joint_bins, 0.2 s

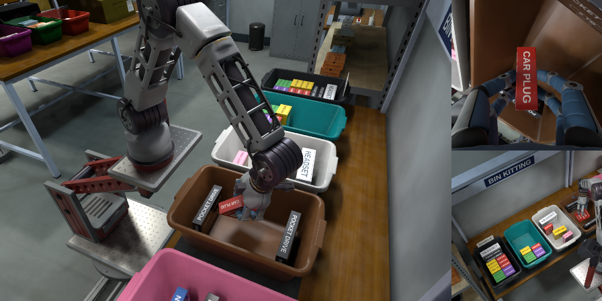R joints 22 29 105 5 68 33, 684 -144 131, -32 21 -92, 48 -81 -35, 28, tips 18 -22 146, 18 22 146, -18 21 146, -18 -23 146. Torso joints 448. Base. Camera 836 -613 731, -31 70 -64, 92 40 0

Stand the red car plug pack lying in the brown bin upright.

115 131 124 105 136 208 26 128 128 128 128 128 128 128 128 128 128 128 128 128 128 128 128
